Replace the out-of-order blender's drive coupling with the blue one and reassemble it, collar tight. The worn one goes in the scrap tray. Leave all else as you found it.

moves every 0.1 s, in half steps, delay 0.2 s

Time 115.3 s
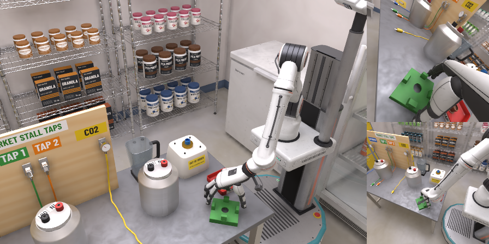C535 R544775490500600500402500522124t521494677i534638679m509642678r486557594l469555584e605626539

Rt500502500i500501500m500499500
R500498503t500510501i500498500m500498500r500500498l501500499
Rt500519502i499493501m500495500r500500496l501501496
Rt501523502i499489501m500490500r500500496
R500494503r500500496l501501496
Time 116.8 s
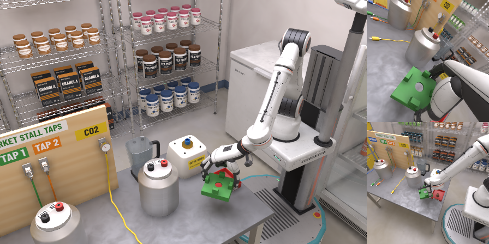C535 R536748507500600499409500541114t522499677i534635678m509635678r486559581l469559573e614615563

R457458597501530501500
R457458597503530500500
R455458598504528502500
R457458597503528503500
R457458597501528501500
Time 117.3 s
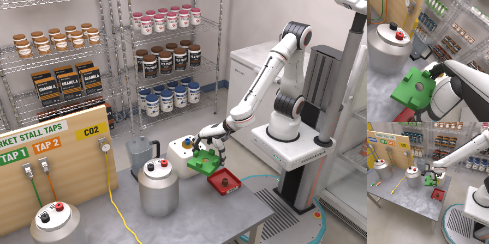C535 R525736532501600499423501564114t522499677i534635678m509635678r486560580l469559572e617613573

R455462598503526500500
R455476598504524502500
R455492595504520502500
R467522573503516503500
R481548543503512503500
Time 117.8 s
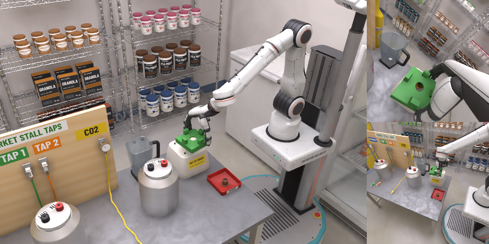C535 R513728558501600499440501580114t522499677i534635678m509635678r486560580l469559572e616613576

R491550520
R497538508
R501520501
hold
hold
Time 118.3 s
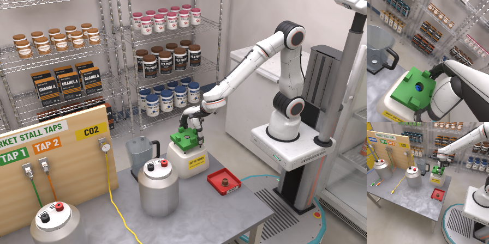C535 R509738567501600500446501584114t522499677i534635678m509635678r486560580l469559572e609614574

hold
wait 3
R503498500
hold
hold
hold
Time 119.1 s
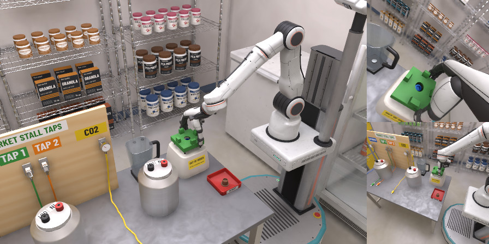C535 R509738567500600500446500584114t522499677i534635678m509635678r486560580l469559572e609614574

R500500500
R501500499
R503502497
R503506500
R501510501
R501510501
R501508501
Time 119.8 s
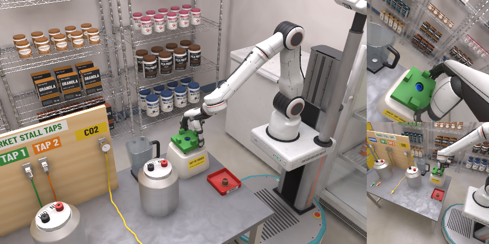C535 R509740566500600500446500584114t522499677i534635678m509635678r486560580l469559572e608614573

R501508501t499522501i500488502r500501499l500501500
R501510501
R500510500
R500508500
R501506501
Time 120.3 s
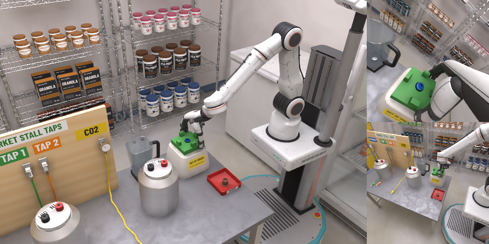C535 R509743566500600500446500584114t521499677i534635678m509635678r486561579l468560572e607615572

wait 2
Rt501522501
Rt501517501i500490501m499491500
R501498499t500507501i500496501m500496500
R501496499t500499500i500501500m500501500
Ri500501500m500501500
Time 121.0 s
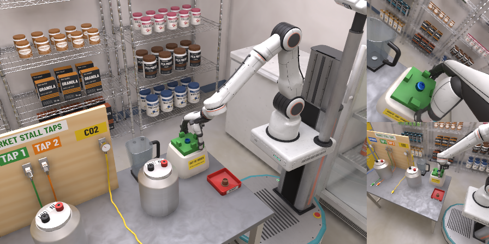C535 R509744566500600500446500584114t521499677i534635678m509635678r486561579l468560572e606615572

Rt499498500i500502500m500502500
Rt499498500i500502500m500502500
R501496501t500494500i500505500m500505500r500499501l500499501
R501482501t500493500i500506500m500506500r500498506l501497504
R501464501t501494500r500498505l502496506
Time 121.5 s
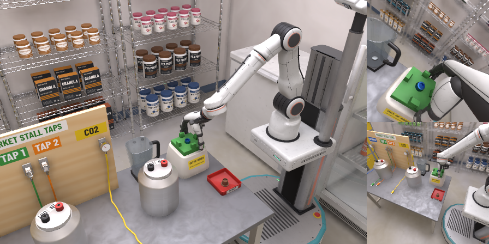C535 R509744566500600500446500584121t520496677i534639678m509638678r486561579l468560572e607615572

R499446501r500498509l501498505
R497434500t501498500i500501500m500502500
R475434491t500496499i500504499m500505500r500499507l500500502
R447442482t500496499m500505500r500500503l501500502
R423464474r500500503l501500502
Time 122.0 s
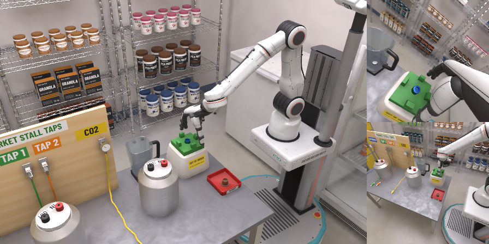C535 R509731566500600500446500584136t521488676i534645678m509645678r486558590l469556579e612613575

R410484470l501500502
R406494468l500500502
R407496467l500500503
R409496468
R406496468
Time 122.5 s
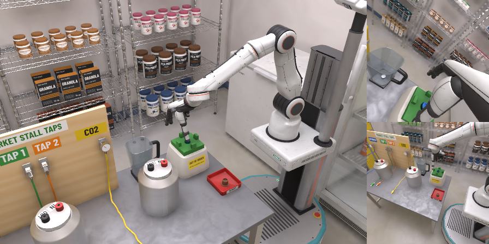C535 R486724558501600500446500584136t521484675i534648677m509649678r486557593l469556582e594619568

R406498468l501499501
R409498468
R410498470
R416500472
R435510479
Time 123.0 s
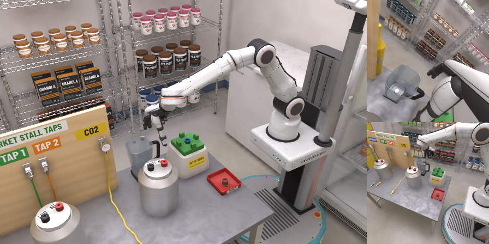C535 R460723549501600500446500584136t521484675i534648677m509649678r486557594l470555584e573633559

R461520488
R483516494
hold
R501498501
hold
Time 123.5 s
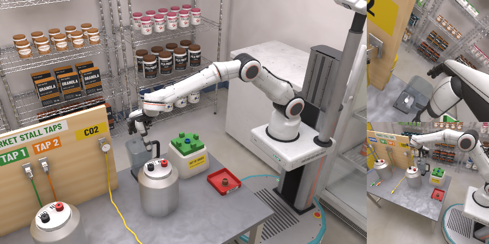C535 R447727545501600500446500584136t521484675i534648677m509649678r486557594l470555585e565642556

R501498501
hold
R504504502
R507518504
R507530504t500509502i499495501m500495500
R504534504t500515502i499490501m500490500
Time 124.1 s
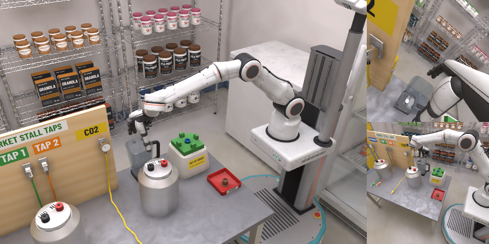C535 R448728545500600500446500584136t521484675i534648677m509649678r486557594l470555585e565642557

R503528503t500515501i500488500m500488500
Rt500510500i500490500m500488500
Rt500497500i500490500m500488500
R501496501t500495500i500489500m500488500
Rt500505500i500501500m500499500
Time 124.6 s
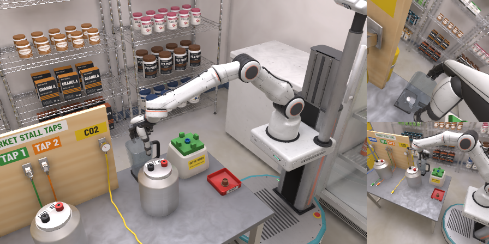C535 R448734546500600500446500584112t521500677i534633678m509634678r486557594l470555585e564643556

Rt500524501i500499501m500499500r500500497l500501497
R501498499t501536500i499493501m500493499r500500496l501500496
Rt501535499i499484501m500485499r500500496l501501496
Ri499482501m500482499r500500496l501501496
Ri499482501r500500496
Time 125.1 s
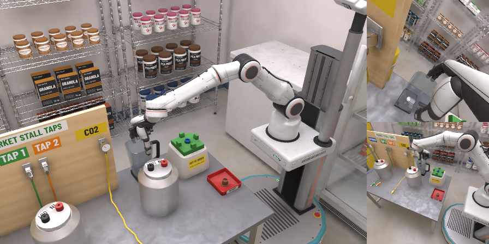C535 R448734545500600500446500584107t521504677i534633678m509632678r486557590l470556581e564643556

Rr500501496l500501497
R501496501t502532499r500501496l500501497
hold
Rr499501496l500501497
hold
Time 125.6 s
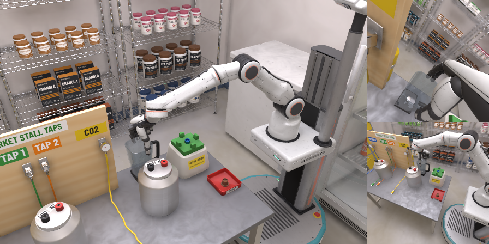C535 R448734545500600500446500584106t521504677i534632678m509631678r486558584l470558576e564643556

hold
R501476501t502532499r500502498l500501498
R504454502
R514426503
R528408506
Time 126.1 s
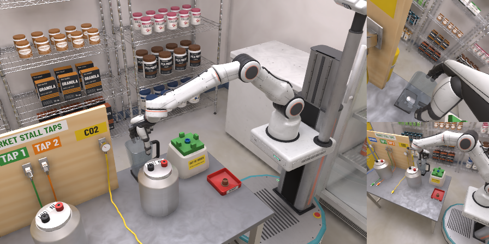C535 R448732546500600500446500584106t521504677i534632678m509631678r486560581l469559573e565642557

R544400511500502500500
R555406514
R562412516
R565412519500502497500
R566412517500504497500
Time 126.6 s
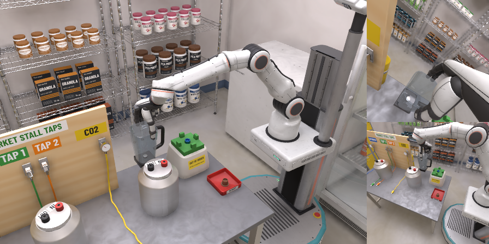C535 R458709548499600500446500584106t522504677i534632678m509631678r486560580l469559572e579629561

R568412516
R572416517501502499500
R574428523
R586456532
R594488538500498497500
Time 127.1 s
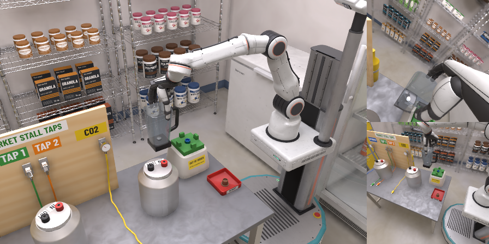C535 R477686552499600500448500586106t522504677i534632678m509631678r486560580l469559572e597618568

R597512541
R591522540500498497500
R573522533
R552514522
R527504513501500499500
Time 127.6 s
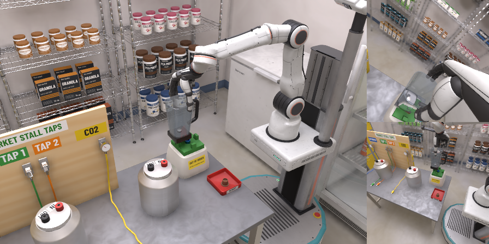C535 R501687562499600499447500585106t522504677i534632678m509631678r486560580l469559572e620612578

hold
hold
R500496500
hold
hold
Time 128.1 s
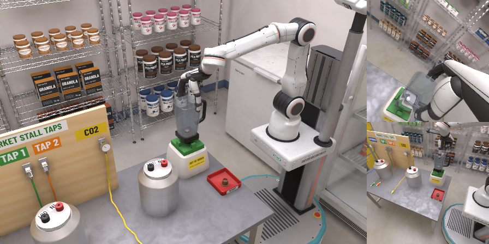C535 R506688564500600500447500585106t522504677i534632678m509631678r486560580l469559572e623612579

hold
R503496500
R503500500
R503504500
R501506501
R501506501
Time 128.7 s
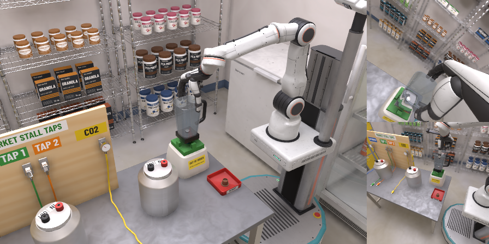C535 R506689564500600500447500585106t522504677i534632678m509631678r486560580l469559572e623612579

R501508501
R501508501
R501508501
R501506501
R503506500
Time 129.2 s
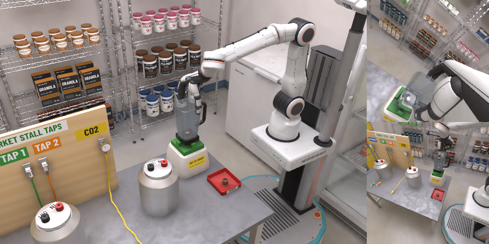C535 R506692564500600500447500585106t522504677i534632678m509631678r486560580l469559572e622612579

R503506500
R501508501
R501508501
R501506501
R501500501500498500500
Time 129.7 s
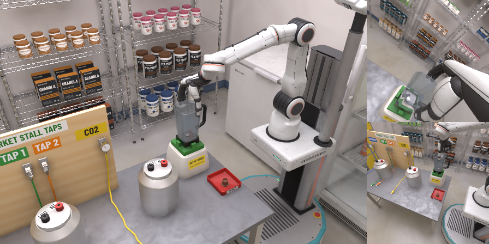C535 R506695564500600500447500585106t522504677i534632678m509631678r486560580l469559572e622612579

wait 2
R501500501t501521500i499489501m499489499
R501498501t500505500i500497500m500497500
Rt500499500i500501500m500501500
Rt500499500i500502500m500502500
Rt500499500i500502500m500502500
R500494500t500499500i500502500m500503500
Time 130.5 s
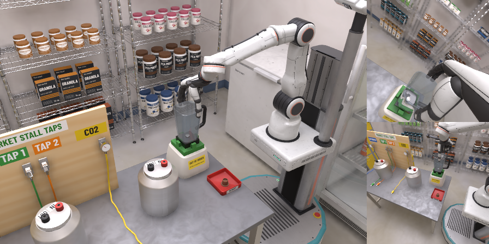C535 R506696564500600500446500584111t522501677i534634678m509633678r486560580l469559572e622612579

R501476501t500493500i500507500m500507500r500499502l500499502
R506458503t500496500i500502500m500503500r500498506
R528444506t500492500i500506500m500506500r500499505l501497507
R555440511t500490499m500510500r500499503l501499505
R582448516t500490498m500511500r500497505l500499503
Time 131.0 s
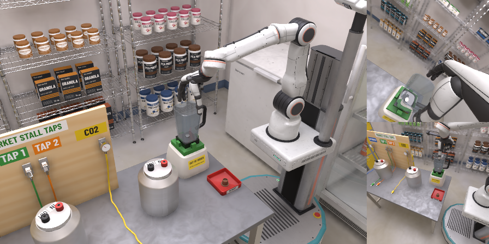C535 R508688564500600500446500584123t522494677i534639678m509639678r486558585l469558575e625612580

R597462518i500506499r500497505l501498504
R601470519l501498504
R596472519r500500503l501499505
R579478516
R555484511r500501502
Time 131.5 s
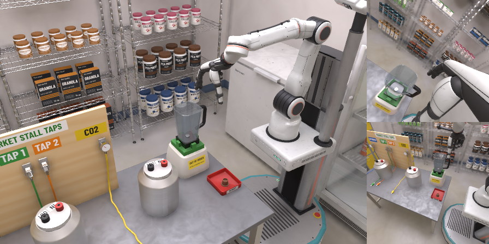C535 R533677569498600500446499584136t522484675i534649677m509649678r486556591l470555583e648615592

R528492506r500501502
hold
hold
R499502499
hold
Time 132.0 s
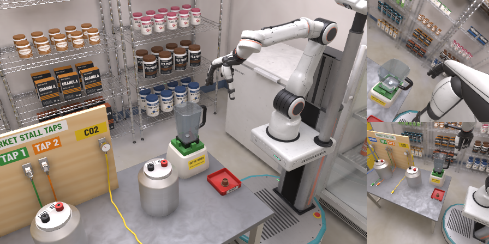C535 R540675570499600500446500584136t522484675i534649677m509649678r486557594l470555584e653617596

hold
hold
hold
hold
hold
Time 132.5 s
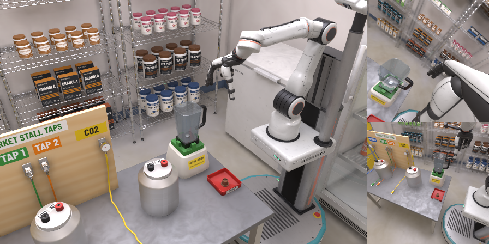C535 R540675570500600500446500584136t522484675i534649677m509649678r486557594l470555584e653617596

hold
hold
hold
hold
hold
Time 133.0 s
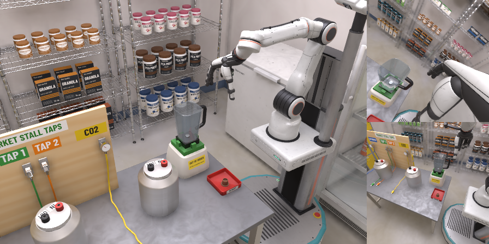C535 R540675570500600500446500584136t522484675i534649677m509649678r486557594l470555584e653617596

done
